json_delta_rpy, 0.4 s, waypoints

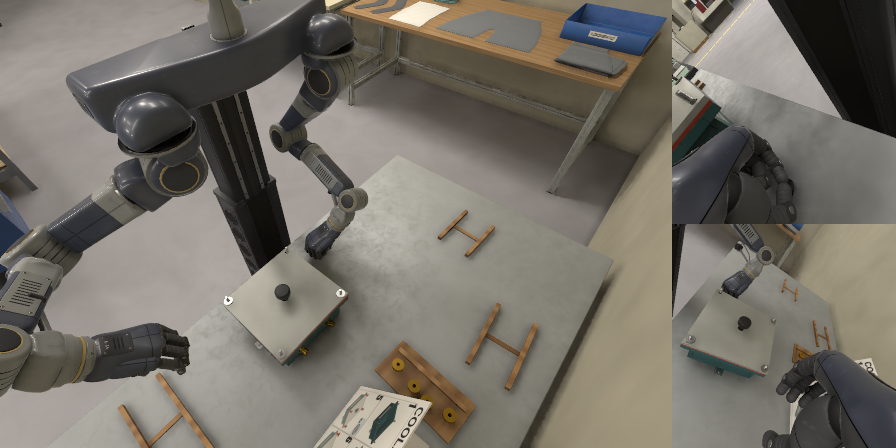R 266 -436 322, 0 -1 -100, 26 97 -1, 40, tips 15 19 124, 21 74 126, 4 74 125, -13 75 122, -28 76 109. L 132 55 0, 0 0 -100, 42 91 0, 0, tips 17 -40 107, 19 -53 107, 7 -44 74, -10 -40 66, -21 -39 59. Base. Camera 654 -360 916, -47 45 -76, 73 68 -5

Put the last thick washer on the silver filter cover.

{"right": {"position": {"x": 0.1, "y": -0.2, "z": -0.1}, "thumb": {"thumb_x": 0.1, "thumb_y": -0.2, "thumb_z": 0.0}, "index": {"index_x": 0.0, "index_y": -0.5, "index_z": 0.0}, "middle": {"middle_x": 0.0, "middle_y": -0.1, "middle_z": -0.1}, "ring": {"ring_x": 0.0, "ring_y": 0.1, "ring_z": 0.0}, "little": {"little_x": -0.4, "little_y": 0.4, "little_z": -0.1}}, "left": {"position": {"x": -0.2, "y": -0.1, "z": 1.9}, "grip": 0.21, "thumb": {"thumb_x": -1.0, "thumb_y": 17.2, "thumb_z": -0.9}, "index": {"index_x": -3.0, "index_y": -19.0, "index_z": 0.0}, "middle": {"middle_x": -0.1, "middle_y": -0.1, "middle_z": 0.2}, "ring": {"ring_x": 0.0, "ring_y": 0.0, "ring_z": 0.1}, "little": {"little_x": 0.3, "little_y": 0.0, "little_z": -0.1}}, "base": {"forward": 0.1, "left": 0.0, "turn_left": 0.0}}
